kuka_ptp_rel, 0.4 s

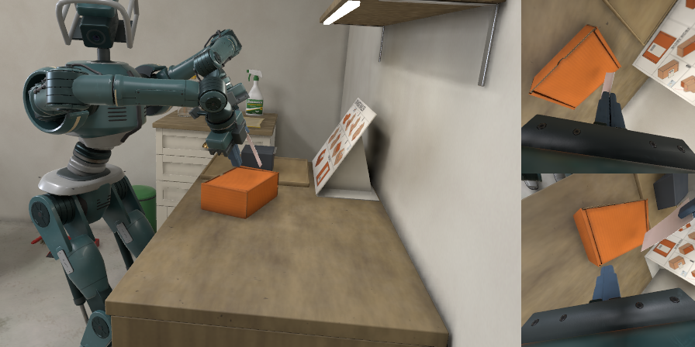R joints 106 37 -104 72 -48 71 29, 568 -136 159, 3 55 -83, 0 83 55, 0. L joints 124 11 -108 94 -88 83 28, 507 24 205, 49 18 -85, 65 58 49, 0. Torso joints 367. Base. Camera 1063 -1116 449, -38 88 -28, 91 41 5

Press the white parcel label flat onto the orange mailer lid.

R: PTP_REL {A1 -2.18, A2 -3.14, A3 0.30, A4 -1.21, A5 0.44, A6 -2.03, A7 0.94}
R: GRIP(0.2)
L: PTP_REL {A1 -0.51, A2 -11.97, A3 -2.76, A4 -6.29, A5 -5.30, A6 1.25, A7 -19.93}
L: GRIP(0.0)
